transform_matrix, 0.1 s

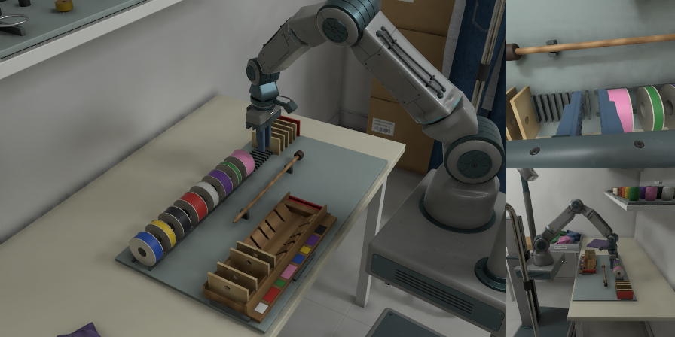R 594 9 121, 0 1 -100, -10 100 1, 17. Base. Camera -146 1001 897, 51 -65 -57, -79 -61 -2
matrix: -0.995 -0.100 -0.004 0.594 -0.100 0.995 0.006 0.009 0.003 0.006 -1.000 0.121; gripper: 0.017
base: 0.000 0.000 0.000

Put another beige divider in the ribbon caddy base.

matrix: -0.995 -0.100 0.000 0.625 -0.100 0.995 0.005 -0.037 0.000 0.005 -1.000 0.118
